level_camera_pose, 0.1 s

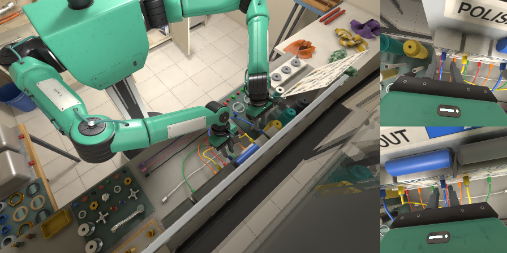R 156 689 228, 32 87 -39, -78 0 -63, 24. L 309 682 352, 29 89 -36, -78 0 -62, 35. Base. Camera 923, 0 89 45, 100 0 0
R539672307532587461422500437024 L577671338529589464422500438035 B500500500

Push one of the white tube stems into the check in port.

R534667312531587461421500438024 L573662344529589464422500438035
